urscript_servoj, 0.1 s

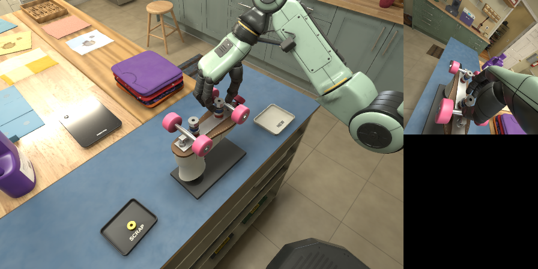R joints -1 23 100 36 -105 -55, 605 130 263, 1 0 -100, 32 95 0, 32, tips 19 30 149, 31 81 150, 8 81 150, -13 49 79. Torso joints 841. Camera 269 484 704, 49 -42 -76, -68 -74 -3
servoj([-0.0167, 0.4077, 1.7456, 0.6249, -1.8401, -0.9609])
rq_move(184)
set_thumb([0.019, 0.030, 0.149])
set_index([0.031, 0.081, 0.150])
set_middle([0.008, 0.081, 0.150])
set_ring([-0.013, 0.049, 0.079])
set_torso([0.841])

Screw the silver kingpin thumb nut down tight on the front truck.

servoj([-0.0121, 0.4749, 1.6370, 0.6936, -1.9332, -1.1427])
rq_move(206)
set_thumb([0.019, 0.036, 0.149])
set_index([0.031, 0.076, 0.150])
set_middle([0.008, 0.077, 0.150])
